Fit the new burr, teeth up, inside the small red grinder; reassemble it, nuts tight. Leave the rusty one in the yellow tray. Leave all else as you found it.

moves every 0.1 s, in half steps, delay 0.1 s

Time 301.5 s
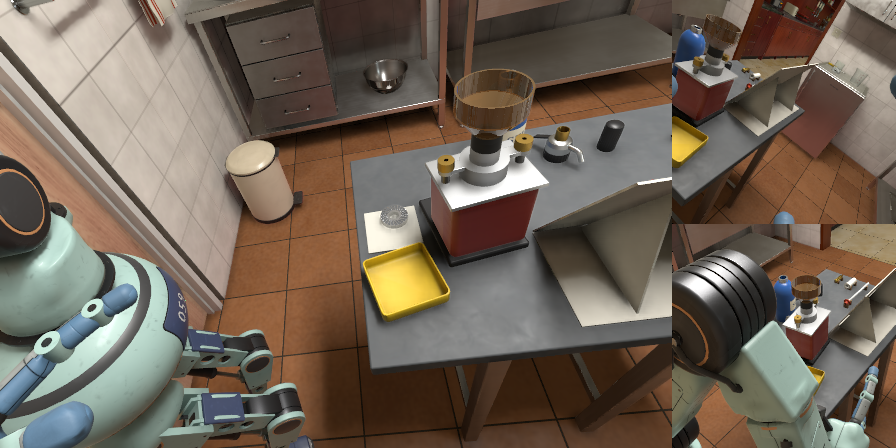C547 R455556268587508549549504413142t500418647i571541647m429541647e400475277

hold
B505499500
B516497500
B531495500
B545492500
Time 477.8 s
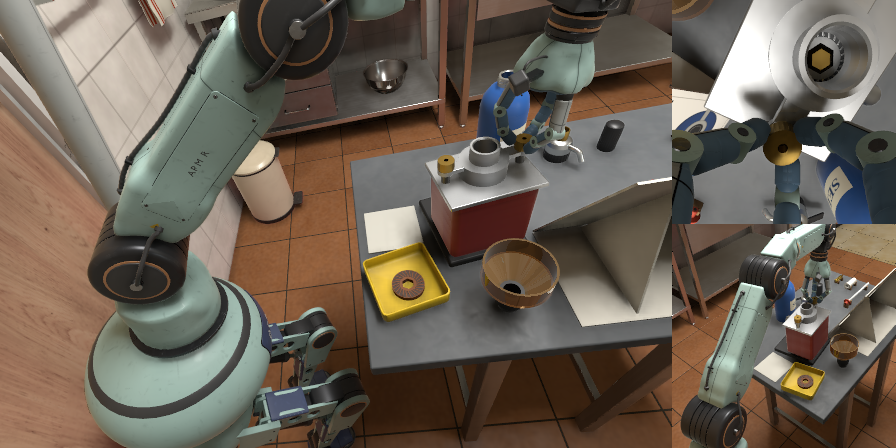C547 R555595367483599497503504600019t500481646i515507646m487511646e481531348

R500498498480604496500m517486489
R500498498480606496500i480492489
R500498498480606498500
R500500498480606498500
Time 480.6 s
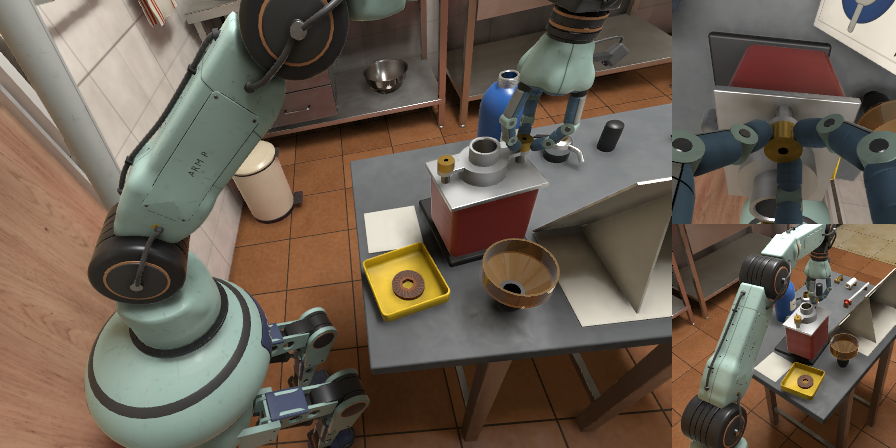C547 R555595366483599497468491406019t500483645i515507645m487512647e482531348

R498500500490558498500
R498500500490548498500i481496492m517479485
R498500500494528501500
Ri480498492
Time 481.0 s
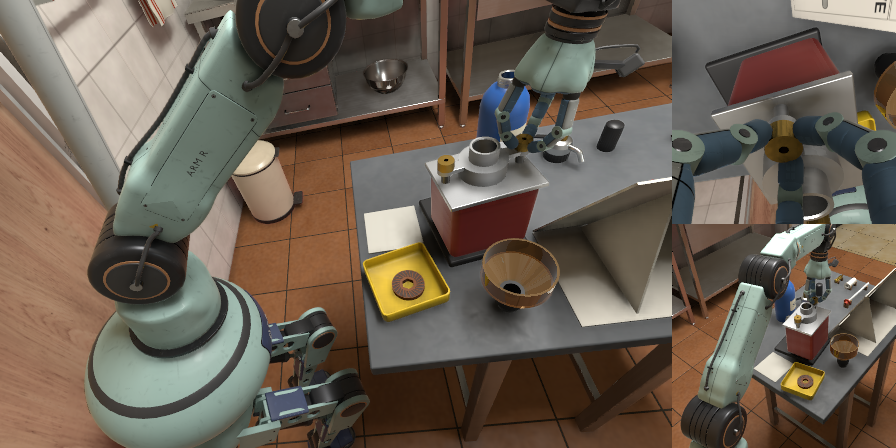C547 R555595366484599497438487422019t500483645i516506646m488513647e481531348

hold
Ri480499492m515478485
Rt500511495i487496494m515486489
Rt500504498i495500498m504494497
R500500500t500499500i501501500m499500500
Rt500497500i502502500m497501500
Rt500495500i504503500m495502500
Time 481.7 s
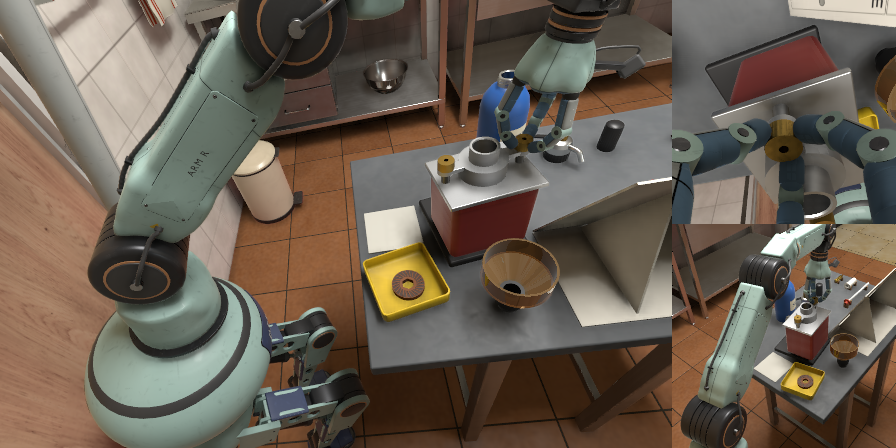C547 R555595366483599497438487423021t500481645i517506646m487514647e481531348

Rt500493500i505505500m491501499
Rt500495501i504505501m492499500
R500498500t500494501i505506501m492500500
R500492500t500485501i514510501m485506500
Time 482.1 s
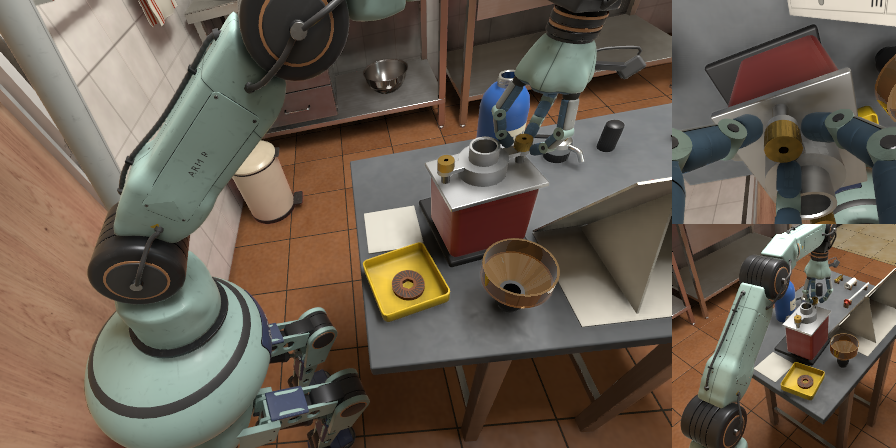C547 R555595366483598497438487423035t500474646i522511646m479514647e482531348

R498480498t500474500i523514500m476512500
R494466491501500496500t500465500i531518500m469517500
R488454477500498490500t500469500i528516500m471517500
R474454455500496480500i519511499m476516498
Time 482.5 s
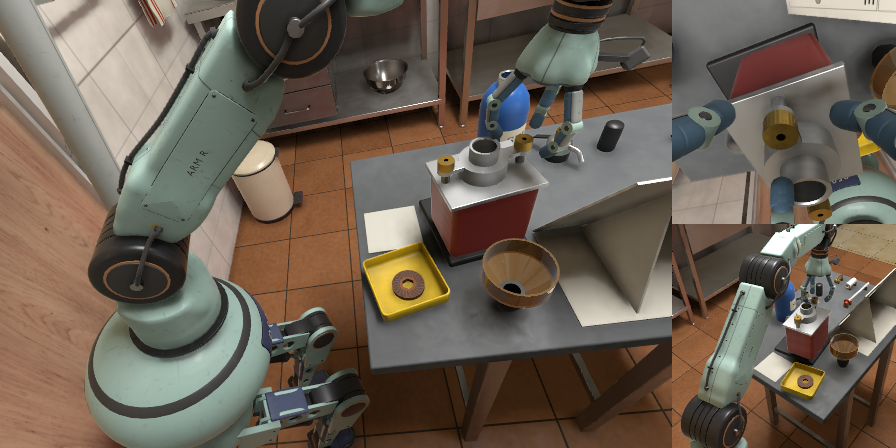C547 R555591366484599497437487423080t500450647i542524647m460521647e480530348

R465460437501496472500m489507499
R455476423500494465500m497502499
R452494416501492462500
R450516416499494461500m501499500
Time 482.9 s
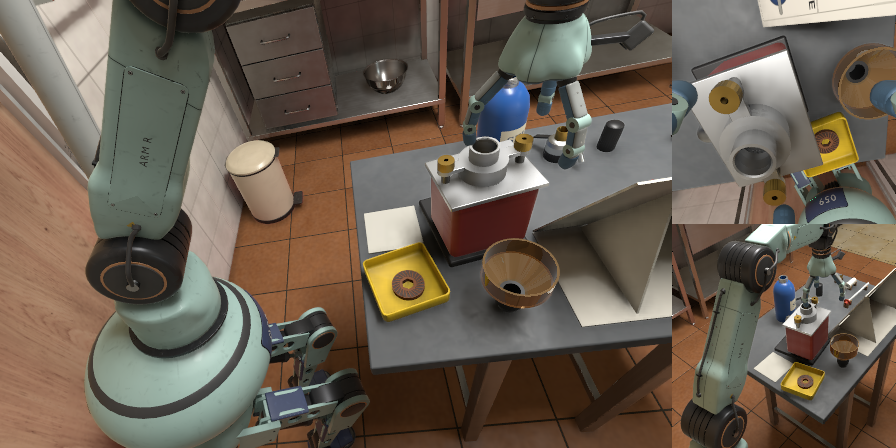C547 R547583350508600497440503420124t500430647i560535647m438536647e454507340

R451536420499494463500
R458554429498494467500
R465568435497494471500
R471570446498494477500
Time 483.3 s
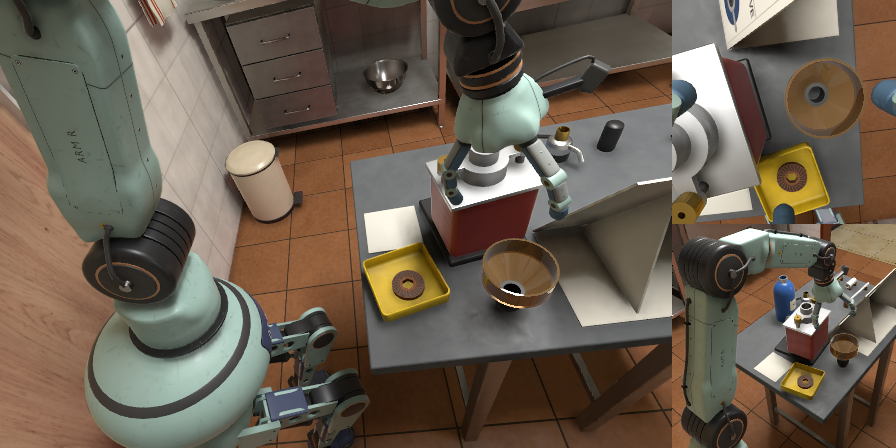C547 R538592333534594498446518417124t500430647i561535647m439535647e436500337

R475562459497494481500
R483546470499496486500
R491526482499498492500
R496514491498500498500
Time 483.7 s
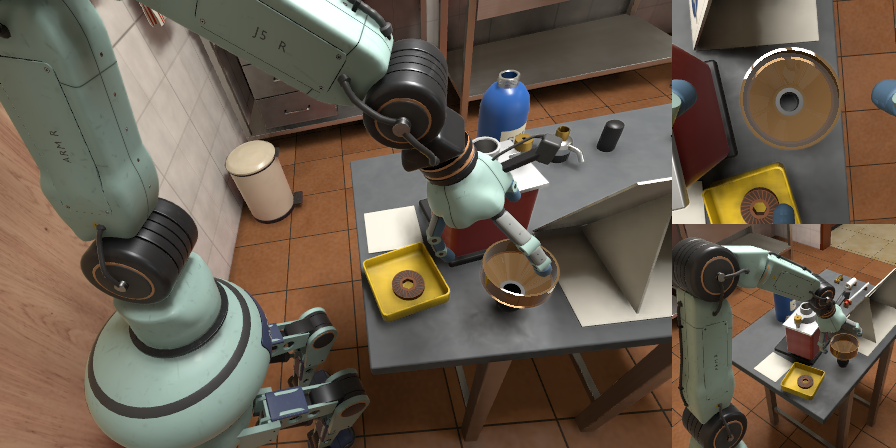C547 R534603325546589499452524415124t500430647i561535647m439535647e435499336

hold
hold
hold
R504506501t500502500i496498501m504498501
